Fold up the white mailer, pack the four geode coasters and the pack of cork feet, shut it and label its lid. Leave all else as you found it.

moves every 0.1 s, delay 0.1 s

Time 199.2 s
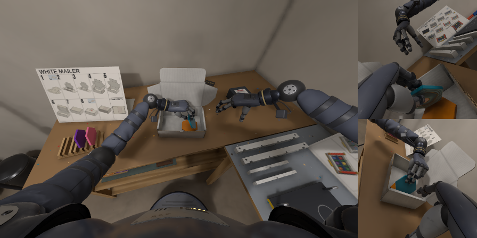C552 R558605341481598508409480536096t515488623i524606624m506607625r490541566l478539560e630562264 L513625351555583498417555503003t515462624i524444626m506444625r490457556l478458551e425611291 E501552

L490507500500500502500
L489508500500500503500
L489511501500500504500t502483494i498509496m500506498
L489514501500500505500
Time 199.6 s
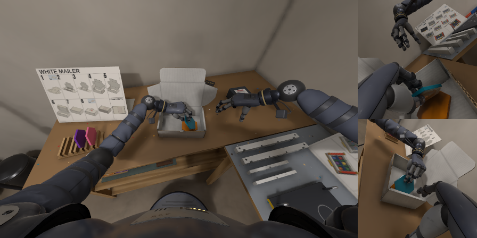C552 R558605341481598508409479536096t515488623i524606624m506607625r490541566l478539560e630562264 L508628351552585498415552503004t515464625i523445625m506445624r490457556l478458551e422611290 E501552

L491516500500500506500
L493517500500500507500e493497501
L495514500500500506500
hold
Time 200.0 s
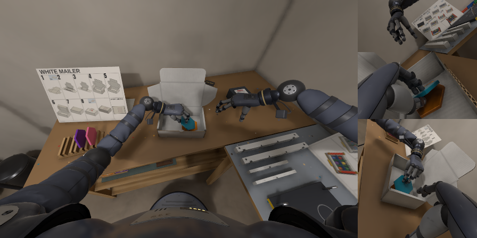C552 R558605341481598508409479536096t515488623i524606624m506607625r490541566l478539560e631562264 L505632352548588499412548503011t515467625i524443625m506440626r490457556l478458551e420610291 E501552

Li499510497m499511495
hold
L500508499t501484495i499508498m500509497
L500507499500500505500t500494499i499503499m500503499
